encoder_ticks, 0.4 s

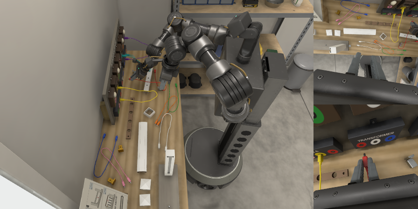R joints 92 22 -118 90 -39 -33 -39, 692 -143 894, 66 12 -74, 18 -98 0, 12. L joints 166 29 -123 109 -77 52 -21, 414 250 1334, 20 0 -98, 0 -100 0, 26. Torso joints 737. Base. Camera 316 911 2101, 11 -58 -81, -98 -18 0
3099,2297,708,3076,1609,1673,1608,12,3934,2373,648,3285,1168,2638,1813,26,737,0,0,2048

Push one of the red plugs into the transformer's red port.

3054,2259,699,2982,1659,1696,1563,0,3934,2374,649,3286,1168,2637,1815,26,738,0,0,2048
